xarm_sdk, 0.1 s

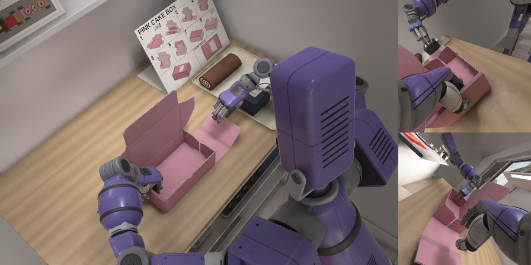R 492 -227 120, 24 31 -92, 15 93 35, 34, tips 15 19 124, 23 69 126, 6 69 125, -10 41 66. L 514 130 48, 2 12 -99, 24 96 12, 4, tips 16 -34 124, 22 -55 125, 6 -52 123, -10 -43 56. Base. Camera 0 474 1178, 39 -45 -80, -78 -63 -2
right.set_servo_cartesian([492.1, -227.1, 119.8, 159.2, 10.2, 167.0])
right.set_gripper_position(303)
right.move_thumb(15.3, 19.4, 124.3)
right.move_index(23.4, 68.6, 125.5)
right.move_middle(6.0, 68.8, 125.1)
right.move_ring(-9.8, 40.6, 66.0)
left.set_servo_cartesian([514.1, 129.5, 47.6, 173.1, -0.6, 166.3])
left.set_gripper_position(38)
left.move_thumb(16.5, -33.9, 124.2)
left.move_index(22.3, -54.7, 124.7)
left.move_middle(6.2, -51.7, 123.3)
left.move_ring(-10.1, -42.9, 55.6)
base.move(0.0, 0.0, 0.0)

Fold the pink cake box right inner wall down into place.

right.set_servo_cartesian([493.5, -236.1, 112.1, 158.2, 10.5, 166.8])
right.set_gripper_position(274)
right.move_thumb(15.3, 22.1, 124.3)
right.move_index(23.4, 65.1, 125.0)
right.move_middle(6.0, 65.6, 124.7)
right.move_ring(-9.8, 40.6, 65.0)
left.set_servo_cartesian([514.1, 128.1, 43.0, 173.2, -0.8, 166.0])
left.set_gripper_position(2)
left.move_thumb(13.8, -53.0, 117.2)
left.move_index(21.6, -47.6, 122.2)
left.move_middle(5.9, -48.5, 122.0)
left.move_ring(-10.2, -42.7, 56.1)
base.move(0.1, 0.0, 0.0)
